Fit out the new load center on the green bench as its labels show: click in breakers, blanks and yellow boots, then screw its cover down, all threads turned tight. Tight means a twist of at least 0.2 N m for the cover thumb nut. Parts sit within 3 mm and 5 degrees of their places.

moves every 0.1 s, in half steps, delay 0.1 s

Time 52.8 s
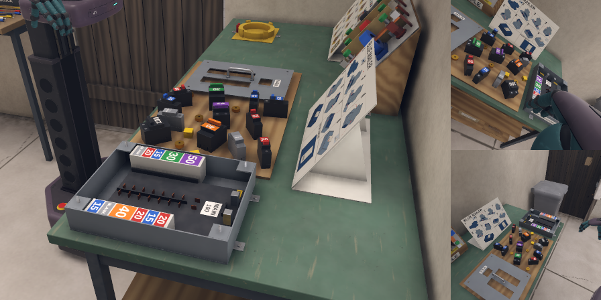C534 R387592530500600500593500462096t515488623i521606624m504606625r487607622l472604602e364489608

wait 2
Ri501500500r500489501l500498501
Ri502500500m501500500r500458494l502476507
Ri502500500m502500500r502437467l506446496
Rm502500500r503450447l507439468
R499500502r502477457l505462455
Rl501489465
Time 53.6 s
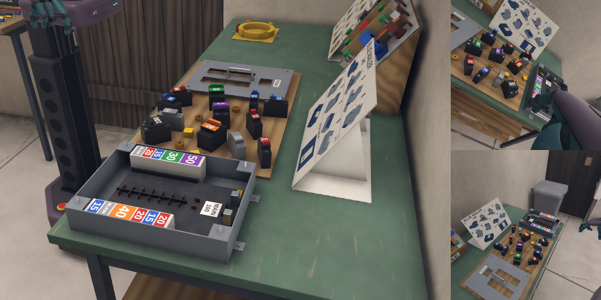C534 R387592530500600500592500462096t515488623i523605624m506606625r489543590l477550597e364489608

Rl500500486
Rr500500498l500501494
Rr500500498 B502497501
Rr500500498 B509489504
R501500498r500500498 B518478508
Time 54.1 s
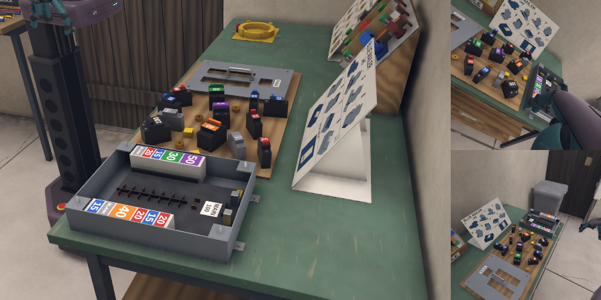C534 R387592530500600500593500462096t515488623i523606624m506606625r490539569l478539561e364489607

B526468512
Rr500500498 B532460514
Rr500501499 B536455516
Rr500501499 B538452517
B537453517
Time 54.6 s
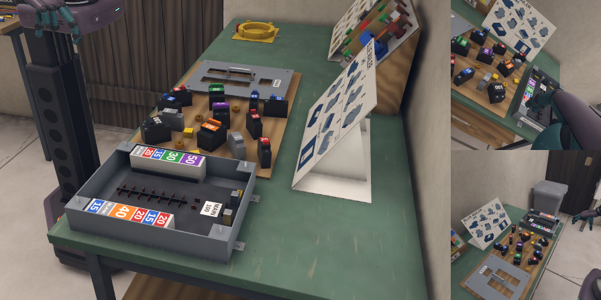C534 R398592509500600500594500466096t515488623i523606624m506606625r490540567l478539560e372489586

B535457516
B530463514
B524470512
B516479508
B508490504
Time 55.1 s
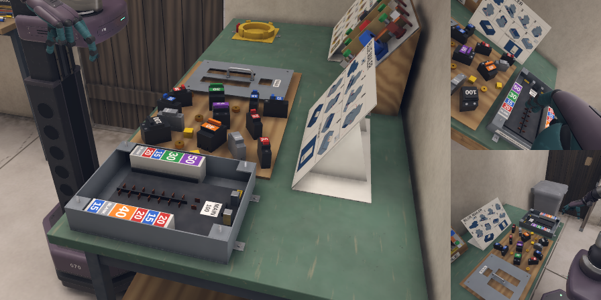C534 R415593484500600500596500472096t515488623i523606624m506606625r490540566l478539560e384489559

hold
hold
hold
hold
hold
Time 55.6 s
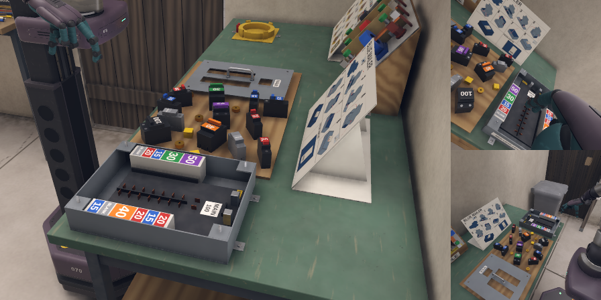C534 R416592482500600500596500472096t515488623i523606624m506606625r490540566l478539560e385489557

hold
hold
hold
R499504502
R499514502e500514500
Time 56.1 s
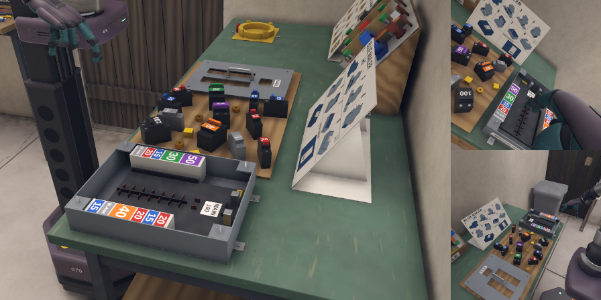C534 R416592482500600500596500472096t515488623i523606624m506606625r490540566l478539560e385489556

R499528502e500528500
R500542500e500542500
R500554500e500550496
R500560500e498554495
R499560502e498554495
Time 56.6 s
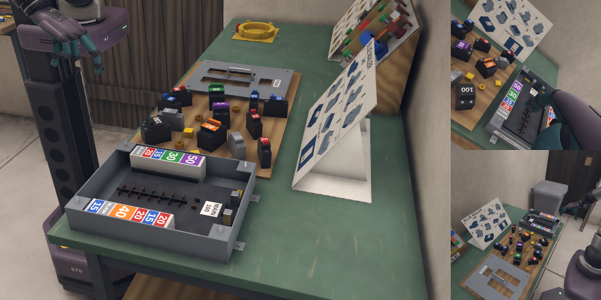C534 R416601481500600500596500472096t515488623i523606624m506606625r490540566l478539560e385495556

R499554502e500552500
R499550502e500552500
R501550503e500552500
R501550503e500552500
R499550502e501552503
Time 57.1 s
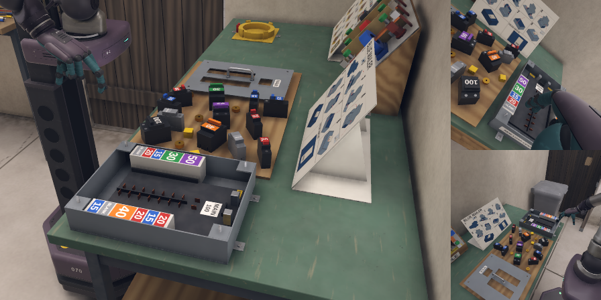C534 R416612482500600500596500472096t515488623i523606624m506606625r490540566l478539560e385506555

R499552502e500554500
R499552502e500554500
R500552500e500552500
R500550500e500552500
R500550500e500552500
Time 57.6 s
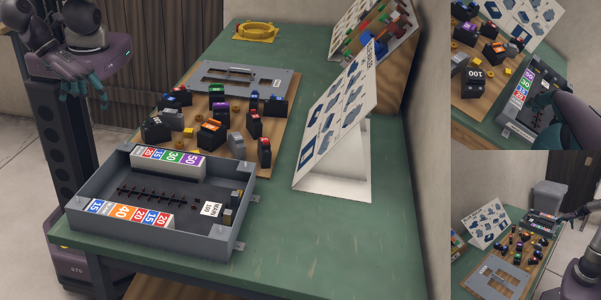C534 R416624482500600500596500472096t515488623i523606624m506606625r490540566l478539560e385518555

R499550502e501552503
R499544502e502552505
R499534502e503544508
Re501528507
hold
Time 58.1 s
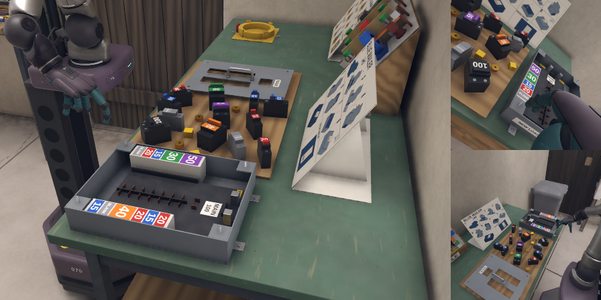C534 R416633482500600500596500472096t515488623i523606624m506606625r490540566l478539560e385528556

hold
hold
R512502503500494500500t500503501i500496501m500496500
R527502508500484500500t500512501i500485501m500488500
R553504513500470500500m500488500
R579504519500456500500t500512500i501489500m500488500
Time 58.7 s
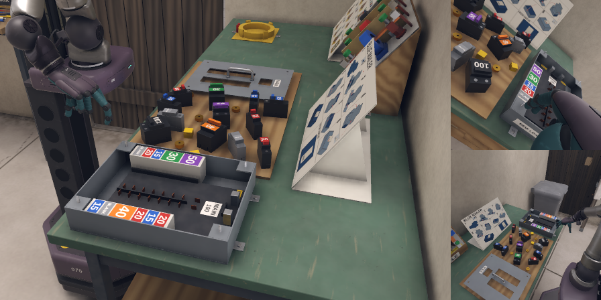C534 R418634482500600500597500476093t515492624i523599626m506601625r490540566l478539560e385530556

R611506527500446500500t500511500i501491500m500488500
R639506532500440500500t500506500i500495500m500494500
R657510536500436500500t500506500i500496500m500495500
R662510538500436500500t500506500r500500499l501500499
R666512540501436498500t501522498i499491499m500490498r500500497l501500497
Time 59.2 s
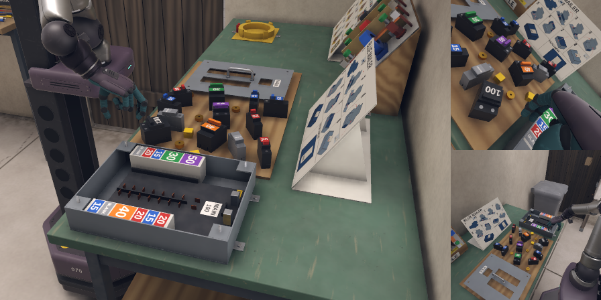C534 R442635487499600500599501514064t515507624i524585626m506586625r490540566l478539560e389533547

R666510540501436498500t500507500i500496500m500496500r500500499l500500499
R664510539499436497500t500496500i500501500m500501500r500500501l500500501
R657508536498436499500
R638506534498440499500
R614506528500444500500
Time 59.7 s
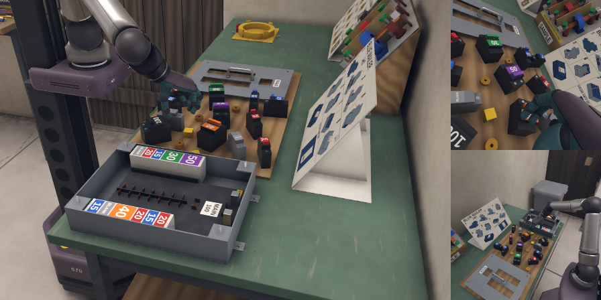C534 R477637494500600500581500559054t515513624i524582625m506583625r490540566l479539560e404543531

R582504523501456498500
R553502514501468498500
R527500508
hold
R501498503500498500500
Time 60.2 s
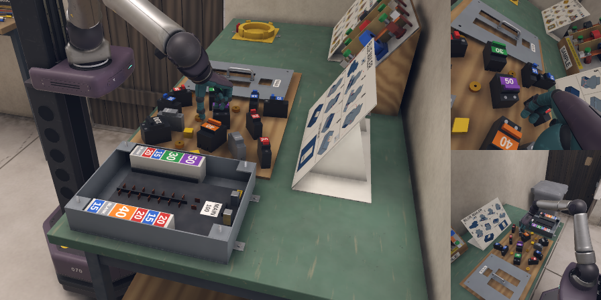C534 R495638498500600500559500580057t515511624i524583625m506584625r490540566l479539560e417553524

hold
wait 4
R497498503
hold
hold
R499496502
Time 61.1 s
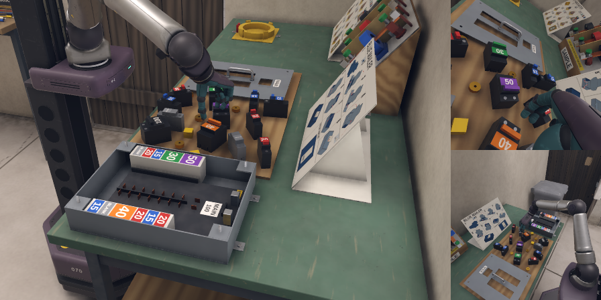C534 R495638499500600500559500581057t515511624i524583625m506584625r490540566l479539560e417554524

hold
hold
hold
R497516507
R495534511498498499500
R495552511
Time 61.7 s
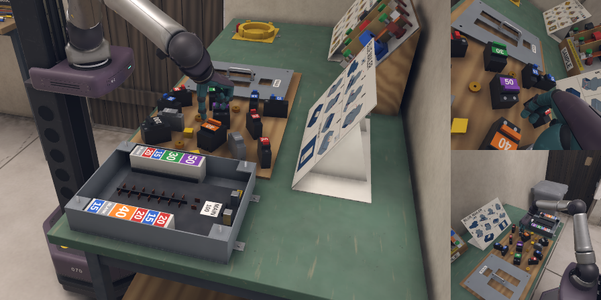C534 R495639499500600500559500581057t515511624i524583625m506584625r490540566l479539560e417554524

R495556507
R497548503
R497534501
R499518502
R499508502
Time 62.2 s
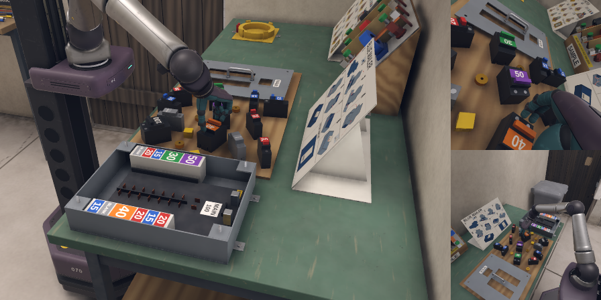C534 R495649500500600500558500582057t515511624i524583625m506584625r490540566l479539560e418557521

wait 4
R497500501
hold
R498502499
R500504500
R499504502
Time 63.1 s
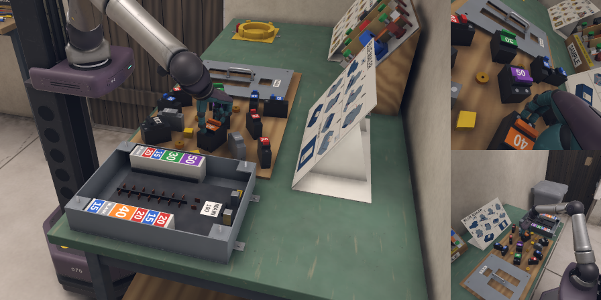C534 R495650500500600500558500581057t515511624i524583625m506584625r490540566l479539560e419557521

hold
R498502504
R497502501
R497504501i500501500
R497506501
R499498502
hold
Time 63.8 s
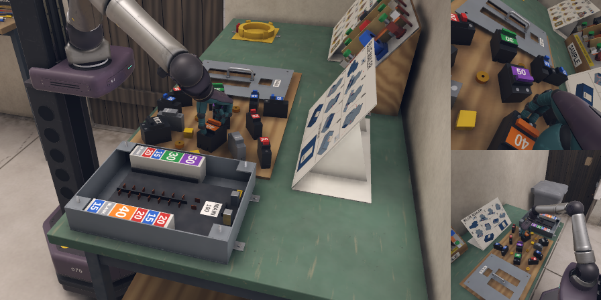C534 R495651500500600500558500581058t515511624i524583625m506584625r490540566l479539560e419558521

hold
Ri500501500
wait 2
Rt500506500i500494500m500494500
Rt500512500i500488500m500488500
Rt500512500i500488500m500488500
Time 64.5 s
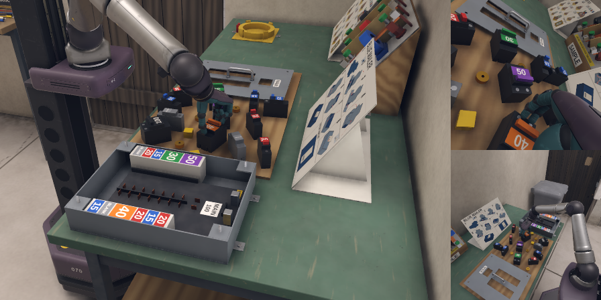C534 R495651500500600500558500581053t515513624i524581625m506581625r490540566l479539560e419558521

Rt500502500i500502500m500488500
Rt500503500i500501500m500501500r500500499l500500499
Rt501514497i499495499m500496498r500500497l500500497
R497500501t502527493i499486497m500493496l501500497
Rt502526493i499488497m500489496r500500497
